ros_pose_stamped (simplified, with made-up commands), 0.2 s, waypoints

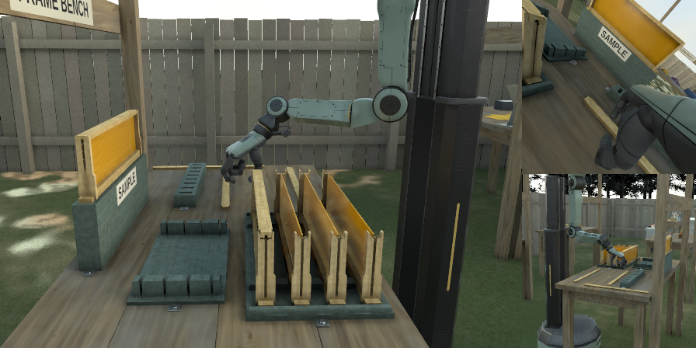R 476 -116 47, 4 0 -100, 99 16 3, 23, tips 23 27 128, 22 85 130, 8 52 89, -13 48 80. Base. Camera 663 1246 440, -17 -95 -26, -98 18 0
pose: {position: {x: 0.4762, y: -0.1162, z: 0.0474}, orientation: {x: 0.648, y: 0.761, z: 0.012, w: 0.013}}
gripper: {position: 0.0226}
thumb: {thumb_x: 0.0226, thumb_y: 0.0271, thumb_z: 0.1282}
index: {index_x: 0.0224, index_y: 0.0851, index_z: 0.1302}
middle: {middle_x: 0.0079, middle_y: 0.0524, middle_z: 0.0893}
ring: {ring_x: -0.0134, ring_y: 0.0484, ring_z: 0.0797}
base: {forward: 0.0000, left: 0.0000, turn_left: 0.000}

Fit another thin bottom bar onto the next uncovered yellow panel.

pose: {position: {x: 0.4757, y: -0.1171, z: 0.0472}, orientation: {x: 0.649, y: 0.761, z: 0.012, w: 0.012}}
gripper: {position: 0.0224}
thumb: {thumb_x: 0.0227, thumb_y: 0.0273, thumb_z: 0.1282}
index: {index_x: 0.0232, index_y: 0.0851, index_z: 0.1301}
middle: {middle_x: 0.0079, middle_y: 0.0526, middle_z: 0.0889}
ring: {ring_x: -0.0134, ring_y: 0.0484, ring_z: 0.0798}
base: {forward: 0.0278, left: -0.0011, turn_left: -0.086}
